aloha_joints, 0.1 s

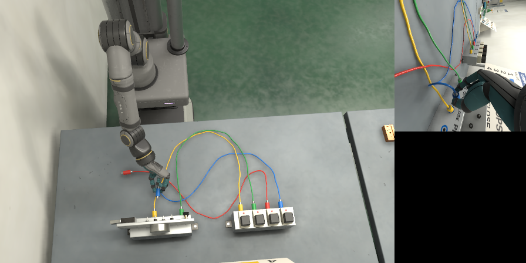R joints 5 19 5 126 -54 -28 -25, 533 62 74, 67 -21 -71, 32 95 2, 2, tips 11 29 103, 18 49 105, 6 38 52. Torso joints 541. Base. Camera 814 174 1282, -37 3 -93, 7 100 0
[0.088, 0.327, 0.088, 2.207, -0.949, -0.494, -0.442, 0.02, 0.011, 0.029, 0.103, 0.018, 0.049, 0.105, 0.006, 0.038, 0.052, 0.541, 0.000, 0.000, 0.000]

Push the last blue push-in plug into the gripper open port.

[0.148, 0.471, 0.126, 1.981, -1.512, -0.591, -0.095, 0.00, 0.016, 0.045, 0.097, 0.016, 0.031, 0.097, 0.006, 0.038, 0.052, 0.541, 0.000, 0.000, 0.000]
